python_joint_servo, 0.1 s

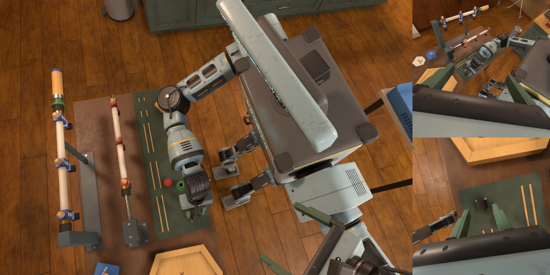R joints 84 -2 -89 93 -122 73 7, 369 166 52, 8 34 -94, 100 -7 6, 47. L joints 55 101 26 120 -32 84 -2, 253 291 557, 37 -65 -66, -83 -55 8, 110. Torso joints 457. Base. Camera 445 239 1075, -19 -32 -93, -95 31 9
right.servo_j([1.470, -0.030, -1.553, 1.615, -2.125, 1.281, 0.131])
right.gripper.move(0.047)
left.servo_j([0.962, 1.762, 0.461, 2.094, -0.552, 1.470, -0.029])
left.gripper.move(0.110)
torso.move(0.457)
base.move(0.000, 0.000, 0.000)

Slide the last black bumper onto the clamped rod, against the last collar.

right.servo_j([1.444, -0.051, -1.574, 1.562, -2.147, 1.247, 0.113])
